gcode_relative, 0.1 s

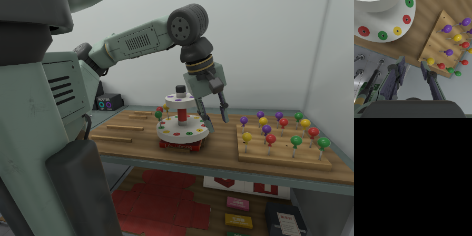R 459 -295 144, 18 -27 -95, 29 -90 31, 38. Base. Camera 6 -255 335, 92 14 -38, 12 -99 -6

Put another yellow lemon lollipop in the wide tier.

G91 G1 X-3.8 Y-20.6 Z-3.4 A0.6 B0.4 C0.8 S38.0
